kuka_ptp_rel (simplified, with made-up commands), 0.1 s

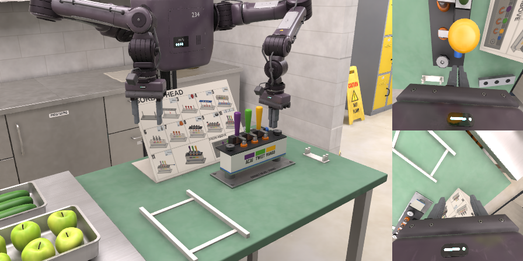R joints 138 68 -139 123 -78 12 5, 387 -319 242, 0 0 -100, -71 -70 0, 60. L joints 100 39 -118 109 -67 0 -112, 437 162 133, 0 0 -100, -100 0 0, 4. Torso joints 855. Base. Camera 1338 -795 604, -77 53 -36, 57 82 -2

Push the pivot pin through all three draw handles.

R: PTP_REL {A1 -0.01, A2 0.06, A3 -0.04, A4 -0.08, A5 0.00, A6 -0.02, A7 -0.12}
L: PTP_REL {A1 1.97, A2 3.29, A3 0.11, A4 2.60, A5 -1.62, A6 0.62, A7 -0.78}
L: GRIP(42.2)
